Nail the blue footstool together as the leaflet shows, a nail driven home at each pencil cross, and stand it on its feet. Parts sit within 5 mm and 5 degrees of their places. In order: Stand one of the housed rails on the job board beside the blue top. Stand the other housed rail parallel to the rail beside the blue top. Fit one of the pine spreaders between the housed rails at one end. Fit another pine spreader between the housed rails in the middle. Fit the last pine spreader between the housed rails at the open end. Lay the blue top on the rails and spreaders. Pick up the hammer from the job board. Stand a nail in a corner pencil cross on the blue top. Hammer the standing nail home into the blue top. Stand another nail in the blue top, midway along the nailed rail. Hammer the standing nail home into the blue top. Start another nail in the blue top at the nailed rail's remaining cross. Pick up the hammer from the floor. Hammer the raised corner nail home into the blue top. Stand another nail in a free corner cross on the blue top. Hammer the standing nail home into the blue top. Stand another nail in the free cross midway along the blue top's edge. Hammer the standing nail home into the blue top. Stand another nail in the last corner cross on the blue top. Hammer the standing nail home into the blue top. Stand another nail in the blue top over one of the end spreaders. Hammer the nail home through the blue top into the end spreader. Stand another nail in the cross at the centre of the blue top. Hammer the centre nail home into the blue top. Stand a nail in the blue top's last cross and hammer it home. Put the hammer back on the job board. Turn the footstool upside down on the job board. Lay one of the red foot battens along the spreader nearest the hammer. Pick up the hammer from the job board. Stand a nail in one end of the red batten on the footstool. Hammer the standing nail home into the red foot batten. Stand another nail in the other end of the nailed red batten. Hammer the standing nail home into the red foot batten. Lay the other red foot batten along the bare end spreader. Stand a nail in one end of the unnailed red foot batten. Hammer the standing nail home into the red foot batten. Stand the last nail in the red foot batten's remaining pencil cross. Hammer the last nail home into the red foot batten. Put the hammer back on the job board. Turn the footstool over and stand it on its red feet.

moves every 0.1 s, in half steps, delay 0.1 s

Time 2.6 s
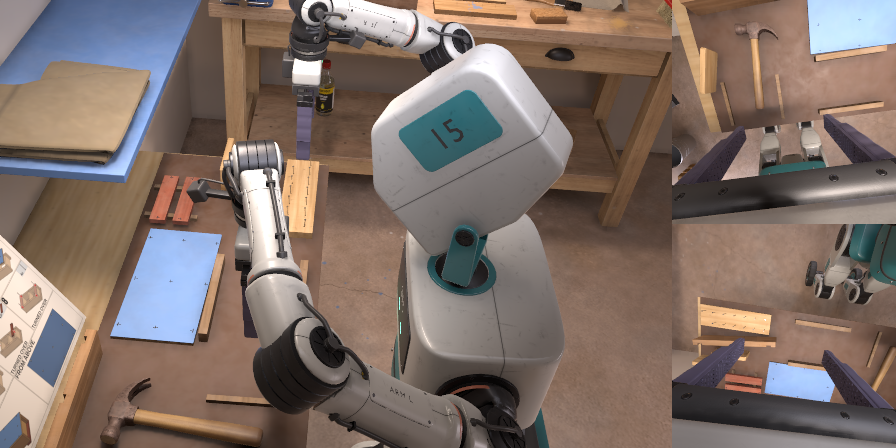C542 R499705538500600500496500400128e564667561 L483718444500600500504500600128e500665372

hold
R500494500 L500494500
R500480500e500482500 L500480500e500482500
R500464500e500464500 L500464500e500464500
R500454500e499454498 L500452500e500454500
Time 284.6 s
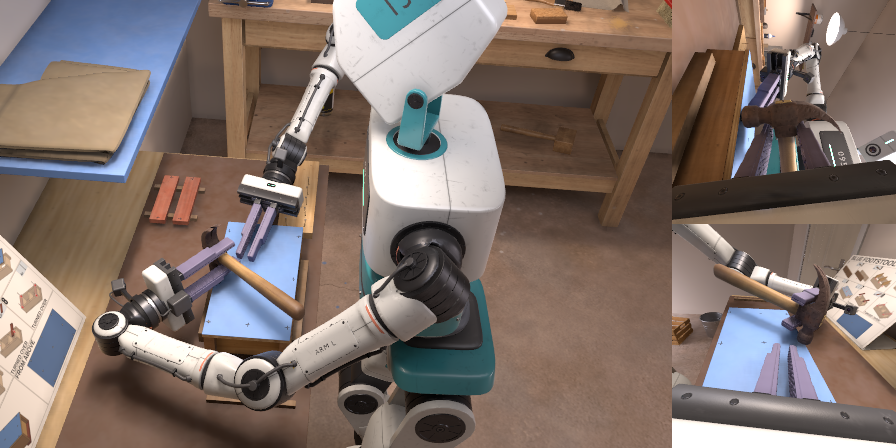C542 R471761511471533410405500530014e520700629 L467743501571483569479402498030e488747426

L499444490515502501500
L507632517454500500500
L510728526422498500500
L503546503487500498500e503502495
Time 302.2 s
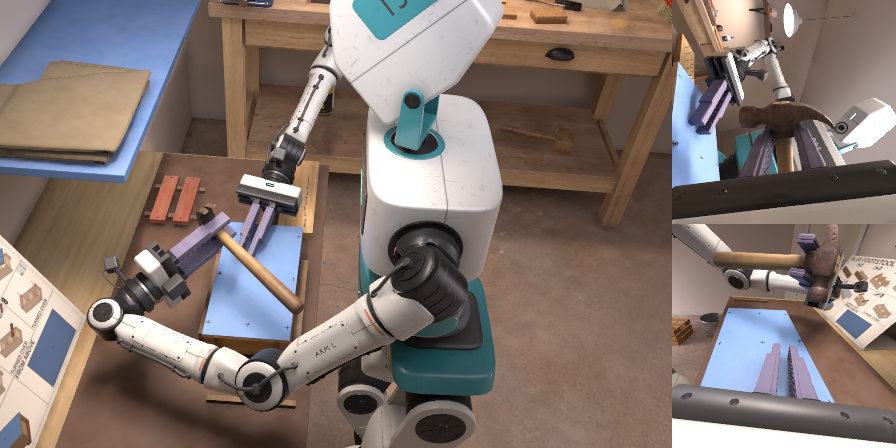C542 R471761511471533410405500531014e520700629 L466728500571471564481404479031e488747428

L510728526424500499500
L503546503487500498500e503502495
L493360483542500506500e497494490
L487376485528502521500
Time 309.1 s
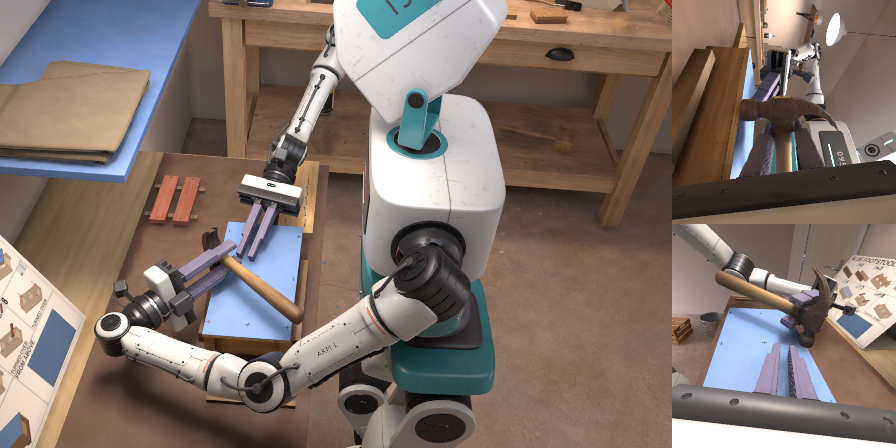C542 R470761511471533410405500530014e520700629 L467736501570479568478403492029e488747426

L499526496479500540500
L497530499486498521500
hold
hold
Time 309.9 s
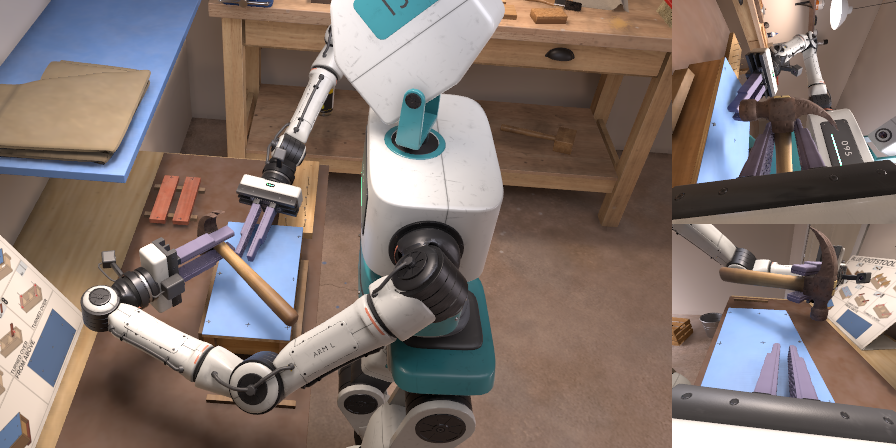C542 R470761511471533410405500530014e520700629 L466731500573499569509401490030e485742423

L502348499582500579500e474466517
L502388499582502575500e481478527
L498412501584502574500e483478524
L498424501579500569500e483474514
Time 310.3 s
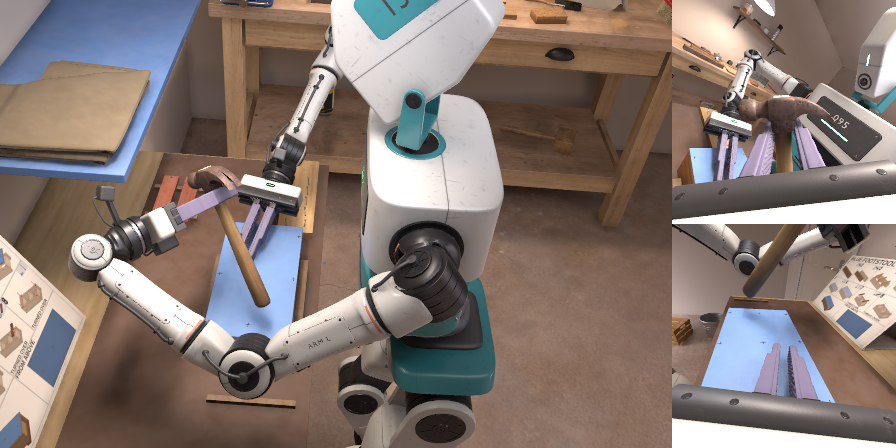C542 R470761511471533410405500530014e520700629 L466704500573500568557446438030e480735428

L500454500547500544500
L500484500515500514511
hold
hold
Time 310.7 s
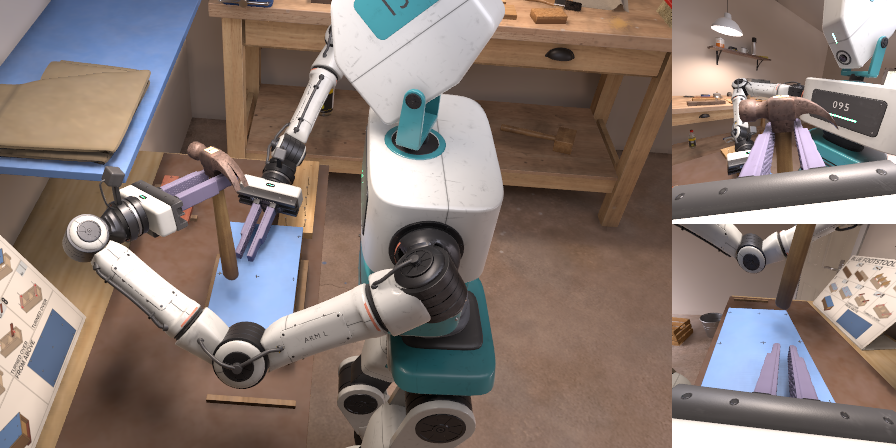C542 R470761511471533410405500531014e520700629 L466698500573500568565473429030e478733429

hold
L498498501502498499500
hold
L500500500500500500460
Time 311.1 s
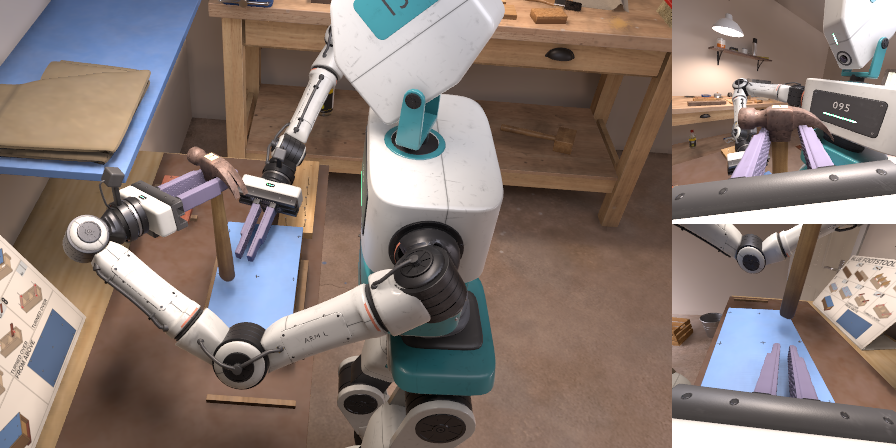C542 R470761511471533410405500531014e520700629 L466698500573500568566473430042e479733428

L500500500500500500460
L498498501500500500460
L498498501500500500464
L499504503494500494500
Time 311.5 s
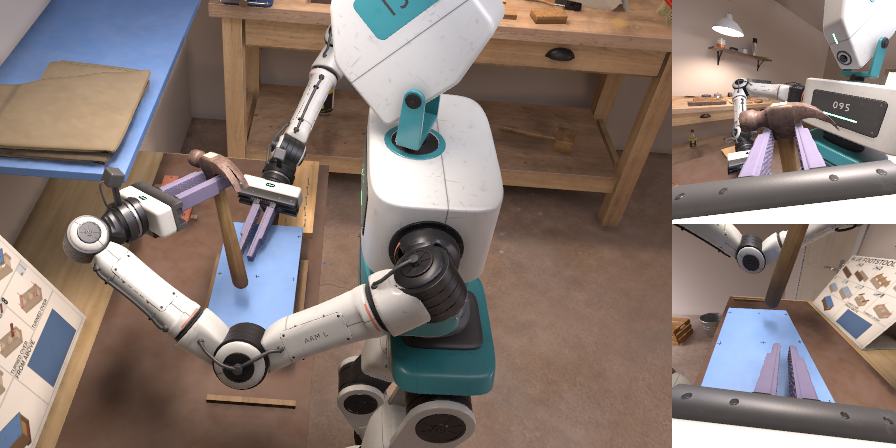C542 R470761511471533410405500531014e520700629 L466698500573500568566473430031e478733429

L501532502466500467500
L500562500434500437500
L499582498419500425500
L497594499419500423500
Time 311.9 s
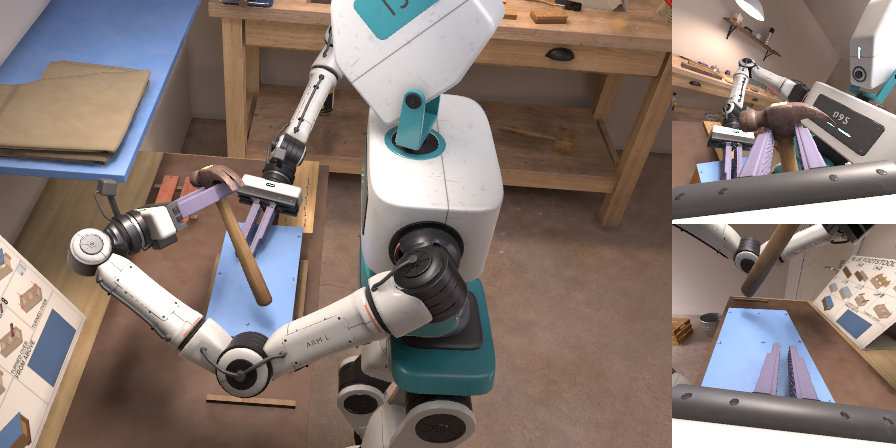C542 R470761511471533410405500531014e520700629 L466710500573500568545425452031e481736424

L498630501419500423500e519522475
L498652501423500428500
L499604498453500456500
L500534500483500486500
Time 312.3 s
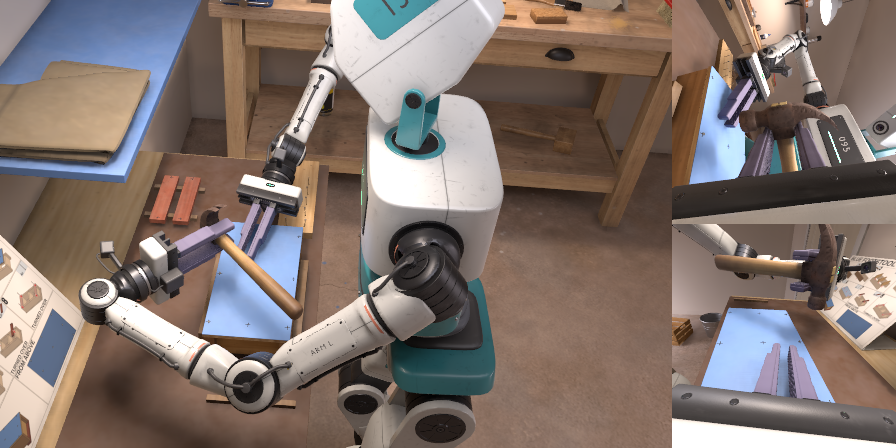C542 R470761511471533410405500530014e520700629 L466737500573498568499400498031e485741422

hold
hold
L499462496532500488500
L496432493558502477500
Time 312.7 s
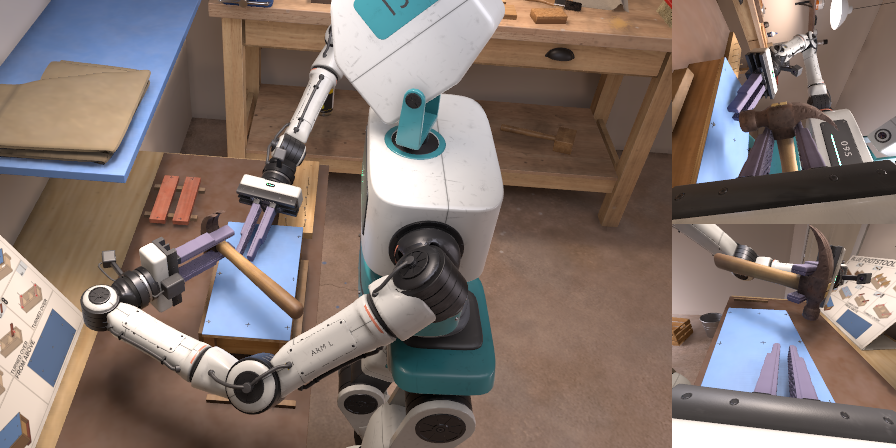C542 R470761511471533410405500531014e520700629 L466734500573491568496400491031e485742423

L496450495543502482500
L501504504507500496500
L514642523454498506500e505504488
L520728529424500512500e503502491
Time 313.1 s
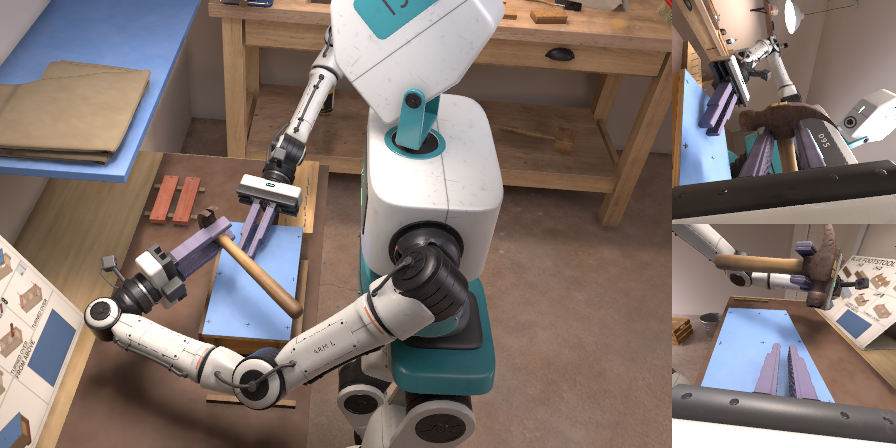C542 R470761511471533410405500531014e520700629 L467741501572485567491401488031e487745426

L503546503484500501500e501502497
L485356480546500492500e501500502
L480338477555500489500
L497448490515502500500
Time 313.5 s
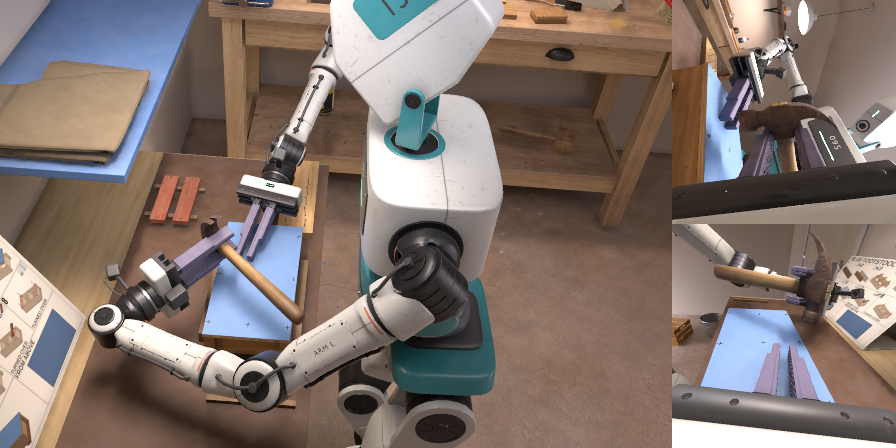C542 R470761511471532410405500530014e520700629 L466729499572474565489404474031e486745427

L512632519454500506500
L518726530424500512500e503502495
L503546503485500500500e500500494
L487356479545500490500e499500498
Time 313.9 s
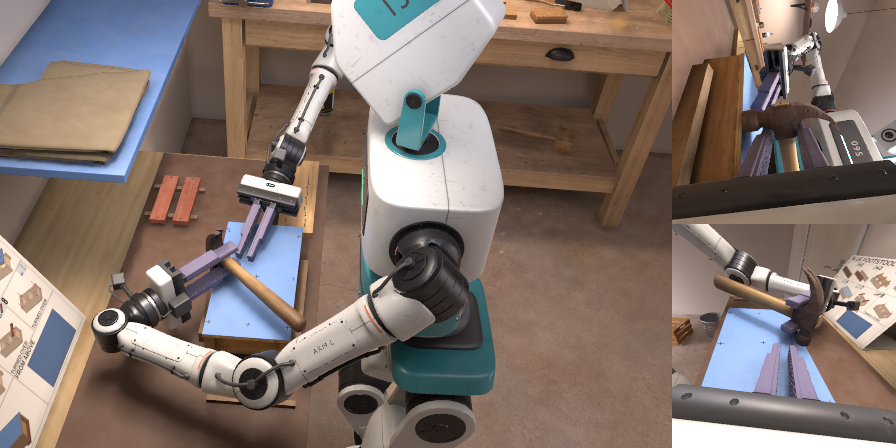C542 R471761511471533410405499531014e520700629 L468749502573493568493400497030e487745426

L480336477553500489500
L497446490515502500500
L512632519456500506500
L518728530424500512500
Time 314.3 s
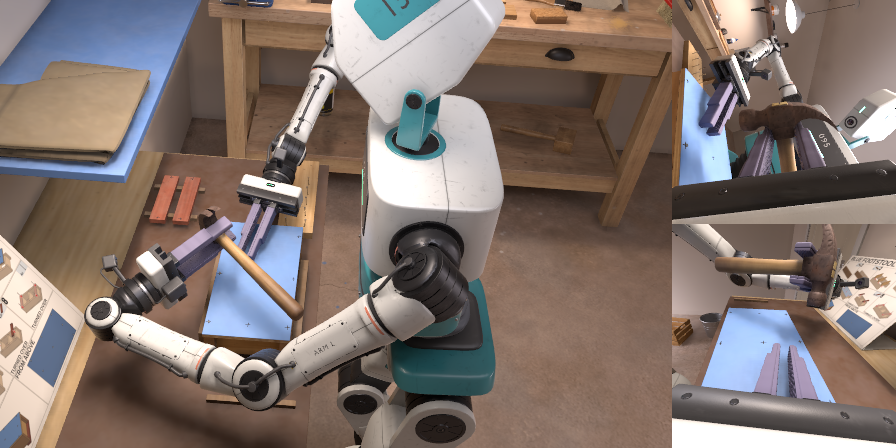C542 R471761511471533410405500531014e521700629 L467741501573486567491401488030e487746426

L503546503485500500500e503500495
L487356479545500490500e499496496
L480336477555500489500
L495444491515500500500
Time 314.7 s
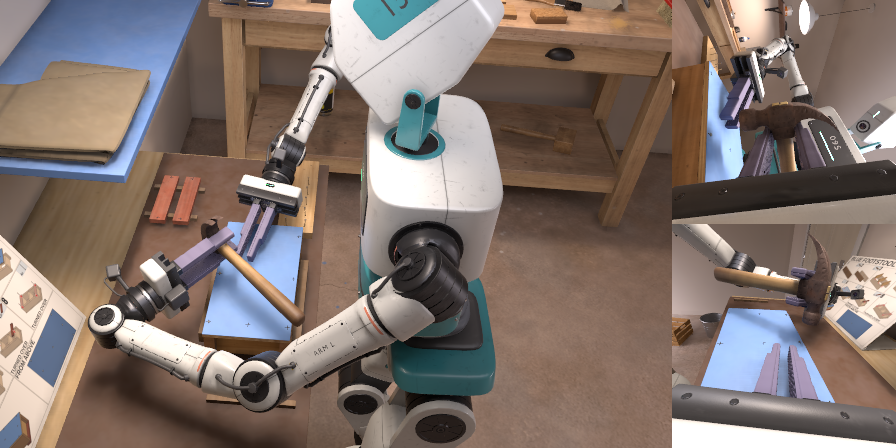C542 R470761511471533410405500530014e520700629 L466730500572475565489404474031e486745427

L514632519456500506500
L520726529424500512500e503502495
L503544503485500500500e501500496
L485356478546500492500e498498501
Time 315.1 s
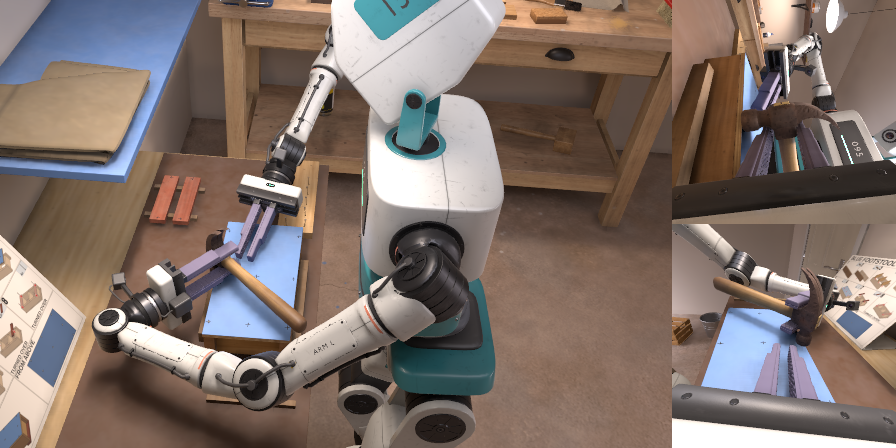C542 R471761511471533410405499531014e520700628 L468749502573494568494400497030e487745426

L480336477555500489500e496500508
L495444491516502499500e496494501
L514632519456500506500e502502493
L518726530424500512500e505504496
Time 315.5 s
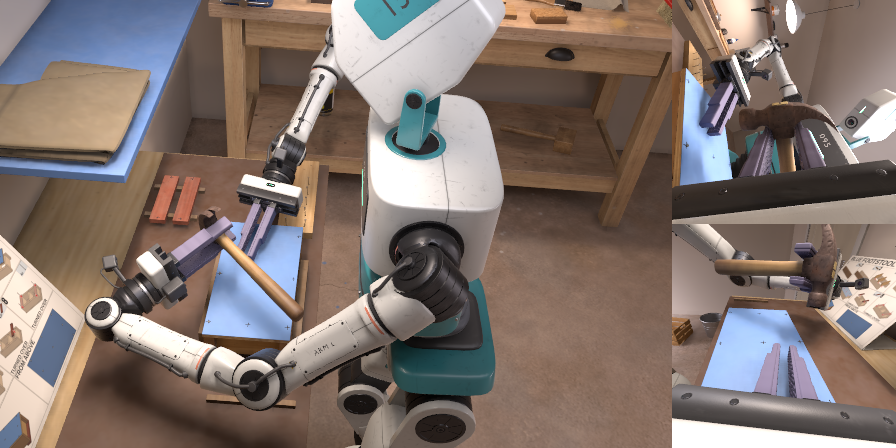C542 R471761511471533410405500531014e521700629 L467741501573486567492401488030e486745426

L503544503485500500500e504502499
L485356480545500490500e501500502
L480338477555500489500e497500505
L497444490516502499500
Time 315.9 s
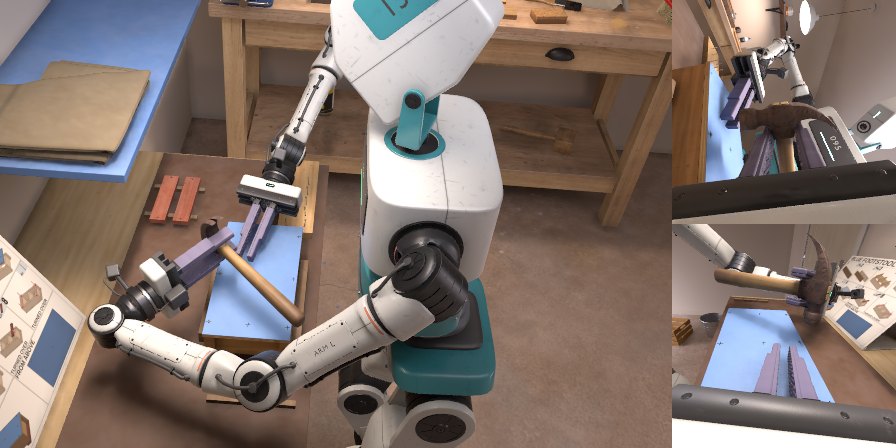C542 R470761511471533410405500530014e520700629 L466730500572475565489404475030e486745427

L514630519456500506500
L518726530424500512500
L503546503485500500500e501500496
L487356479547500489500e499498496
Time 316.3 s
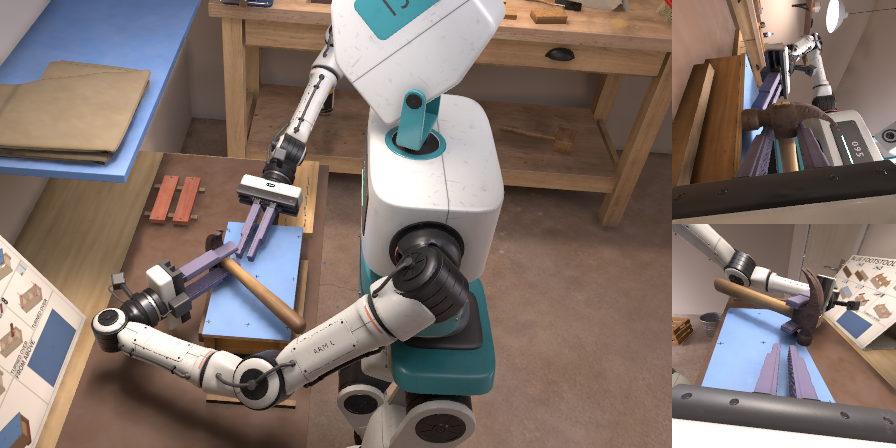C542 R471761511471533410405499531014e520700628 L468749502573493568494400497030e487745426

L480338477555500489500
L494444489515502500500
L514630519456500506500
L520726529426500511500
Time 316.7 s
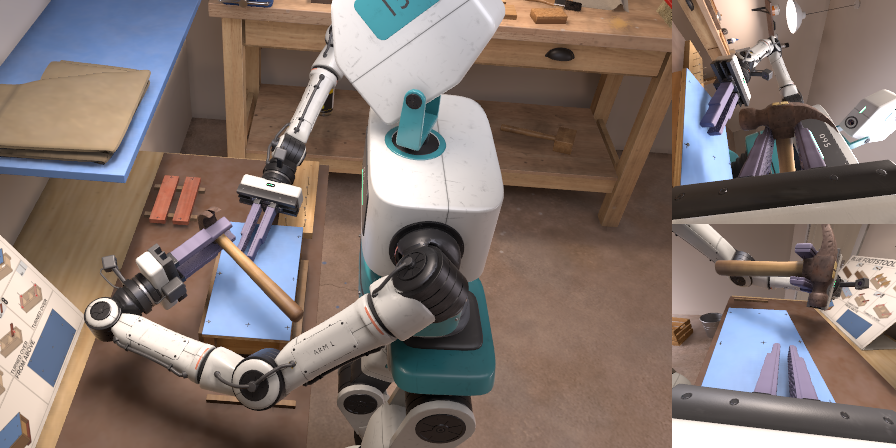C542 R471761511471533410405500531014e521700629 L467741501573486567492401488030e487745426

L503546503485500500500e501500497
L485356480545500490500e497496499
L481336479555500489500e497498505
L497444490516502499500e496496501
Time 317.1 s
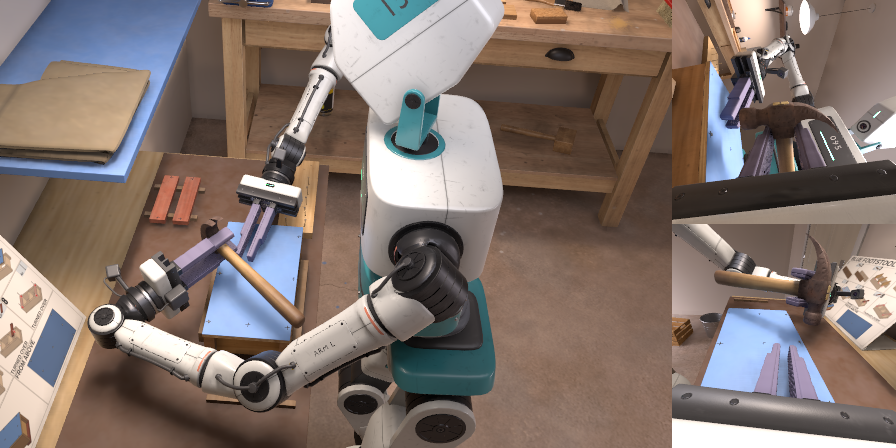C542 R470761511471533410405500531014e520700629 L466730500572475565489404475031e486745427

L514630519456500506500e502502493
L517726528424500512500e505504494
L503546503485500500500e501502497
L485356480546500492500e501500502
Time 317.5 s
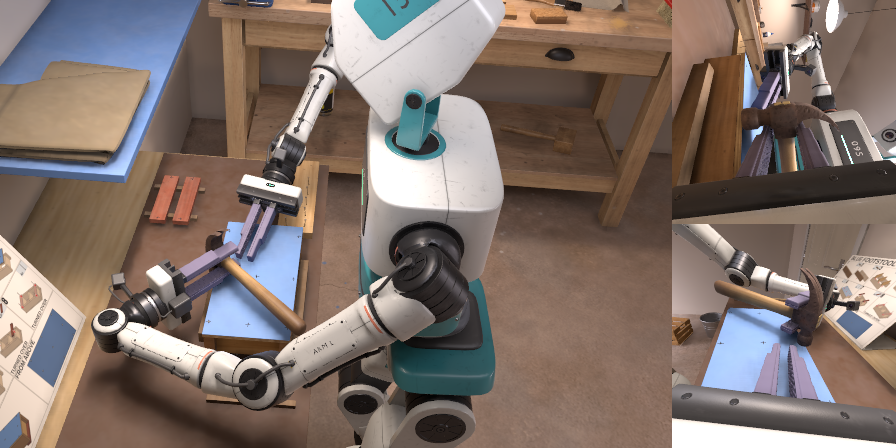C542 R471761511471533410405499531014e520700629 L468749502573493568493400497030e487745426

L480336477555500489500e498500507
L497444490516500499500
L514632519456500506500
L518726530423500510500
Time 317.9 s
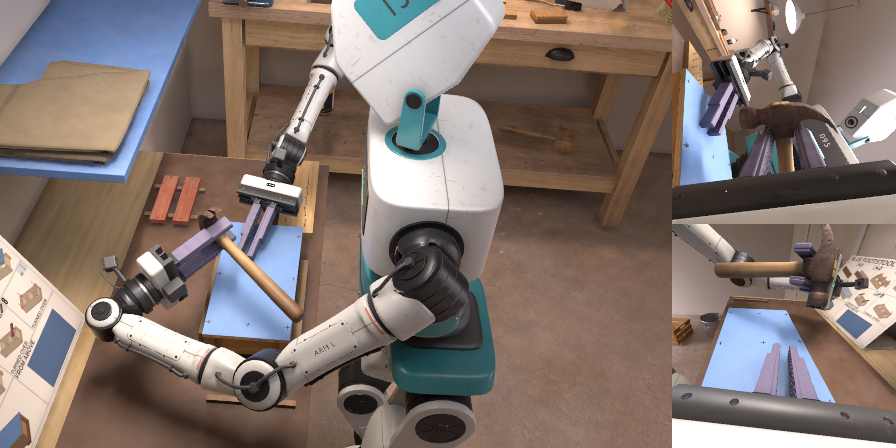C542 R471761511471533410405500531014e521700629 L467741501572486567492401488030e487746426

L501544504485500500500e499498496
L485362480542500493500e496492493
L481372481524500503500e488482483
L495480491471500522500e481466468
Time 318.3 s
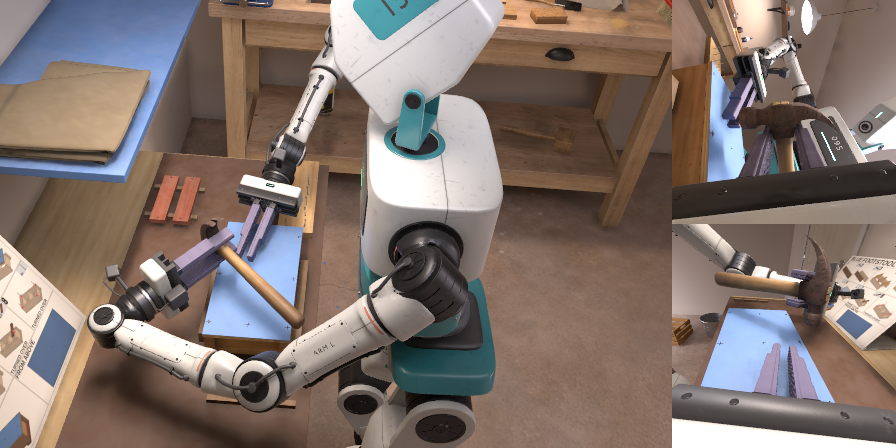C542 R470761511471533410405500531014e520700629 L466733500573484567494402484031e486744425

L501532497465500515500
L498514501487500504500
L498500501498500501500
L500496500
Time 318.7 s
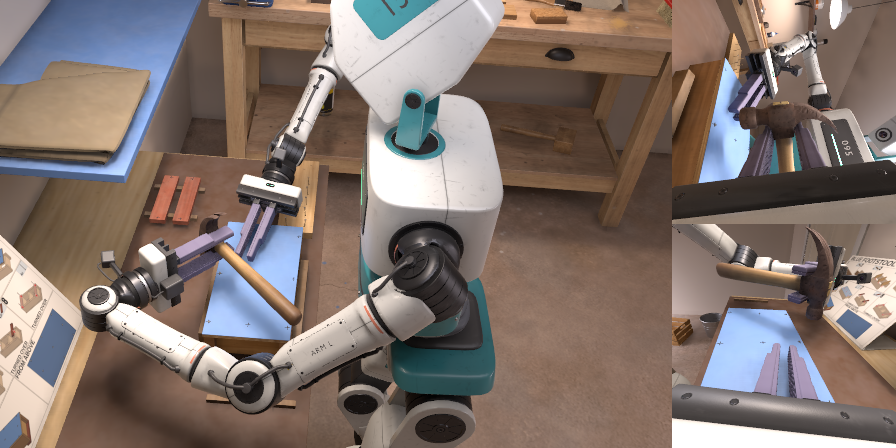C542 R470761511471533410405500531014e520700629 L466737500573500568501400500031e484741422

L502490499506500498500
L504458499528502483500
L507430496547504470500
L505448496534502476500
